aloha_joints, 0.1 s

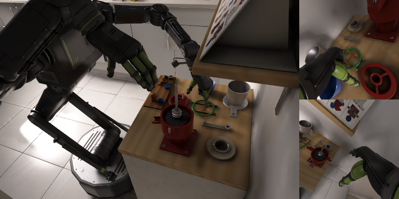R joints 116 54 -75 105 -95 97 -130, 467 -241 393, 0 0 -100, 100 0 0, 96, tips 15 -12 123, 21 106 124, 4 106 125, -13 107 122, -28 104 102. L joints 79 36 -95 82 78 -43 21, 575 109 34, -10 -9 -99, -85 52 4, 71, tips 16 12 123, 15 -106 123, 6 -43 74, -10 -40 66, -21 -39 59. Torso joints 341. Base. Camera 687 -588 686, -34 66 -68, 92 37 -10
[1.375, 0.631, -1.650, 1.432, 1.358, -0.742, 0.364, 0.74, 0.016, 0.012, 0.123, 0.015, -0.106, 0.123, 0.006, -0.043, 0.074, -0.010, -0.040, 0.066, -0.021, -0.039, 0.059, 2.019, 0.945, -1.313, 1.837, -1.657, 1.694, -2.269, 1.00, 0.015, -0.012, 0.123, 0.021, 0.106, 0.124, 0.004, 0.106, 0.125, -0.013, 0.107, 0.122, -0.028, 0.104, 0.102, 0.341, 0.000, 0.000, 0.000]

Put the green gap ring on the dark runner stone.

[1.375, 0.625, -1.644, 1.425, 1.352, -0.746, 0.405, 0.74, 0.015, 0.012, 0.123, 0.016, -0.106, 0.123, 0.006, -0.043, 0.074, -0.010, -0.040, 0.066, -0.021, -0.039, 0.059, 2.019, 0.945, -1.313, 1.837, -1.657, 1.694, -2.269, 1.00, 0.015, -0.012, 0.123, 0.021, 0.106, 0.124, 0.004, 0.106, 0.125, -0.013, 0.107, 0.122, -0.028, 0.104, 0.102, 0.341, 0.000, 0.000, 0.000]
